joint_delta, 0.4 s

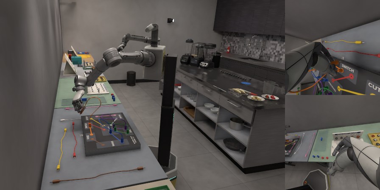R joints 18 101 -4 115 133 -67 27, 466 -372 405, -42 54 -73, 91 29 -31, 14, tips 16 29 122, 18 72 124, 7 47 81, -11 43 71. L joints 72 86 -107 106 67 -86 115, 463 623 142, -43 2 -90, -13 -99 4, 1, tips 18 -39 122, 19 -62 123, 7 -49 67, -11 -47 60. Torso joints 848. Base. Camera -197 1939 759, 16 -93 -32, -98 -19 4

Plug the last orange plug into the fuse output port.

R499501501500501500500501t500500500i500501500m500500500r500500501 L446449477265673398338499t504469483i507529479m500500500r500500500 B500500500
